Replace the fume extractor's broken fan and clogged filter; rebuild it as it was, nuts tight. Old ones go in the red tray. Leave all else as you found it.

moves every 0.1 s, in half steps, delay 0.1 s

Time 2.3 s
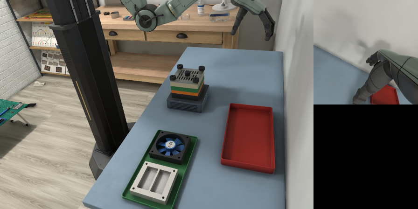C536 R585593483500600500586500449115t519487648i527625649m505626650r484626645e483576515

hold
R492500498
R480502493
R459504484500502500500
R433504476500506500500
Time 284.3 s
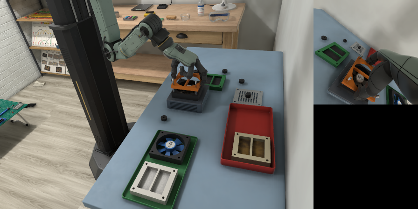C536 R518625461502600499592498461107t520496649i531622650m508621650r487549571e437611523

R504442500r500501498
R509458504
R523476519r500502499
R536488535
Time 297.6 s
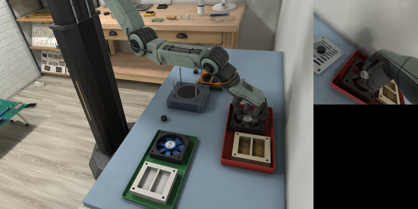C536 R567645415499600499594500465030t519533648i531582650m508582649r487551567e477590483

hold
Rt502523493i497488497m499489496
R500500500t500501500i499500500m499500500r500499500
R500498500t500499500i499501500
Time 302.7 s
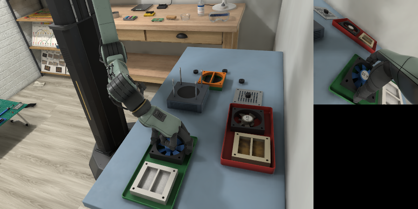C536 R494647391502600499592498461107t519492649i531619650m508619650r487548576e444600482

R500482500t501546502m500476499r500500497
R501462502t501544502i499475502m500477499r500500497
R503446510t501543502r500501497
R509432527t501541503i498476502m499478500r500501497
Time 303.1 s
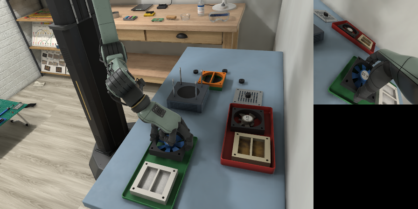C536 R494641391502600499592498461107t519492649i531618650m509619650r487548572e444600481

R515426547t502540503i498477502m499479499r500501497
R525422568t502539503r500501497
R533424590i499478502m500480499
R537426601t501538504i499479502m500481500r500502499
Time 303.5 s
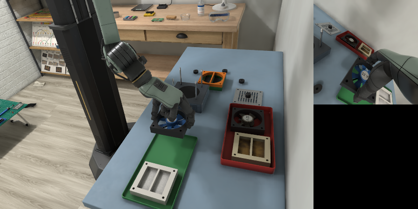C536 R498625403502600498592498461107t519492649i531618650m508618650r487550568e445602486

R536432604
R536446604
R536460604t502543503i499477502m499479499
R536478604t502548502i499474502m499476499
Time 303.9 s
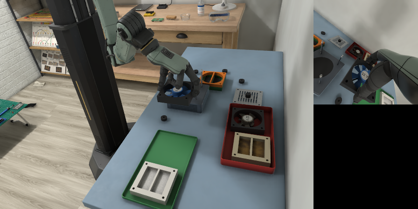C536 R506611426502600498592498461108t519491649i531618650m508618650r487552568e447605496

R536494604t502550502
R536502604t502549502
R535504597t502546502i498475502m499477499
R528504581t501543503i499476502m499478499
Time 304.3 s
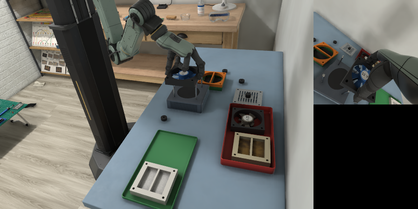C536 R514610448501600498592498461107t519492649i531618650m508618650r487552568e446609508

R521502561t501541503i499477502m500479499
R513500539t501540503
R506500519t501539503i499478502m500480499
hold
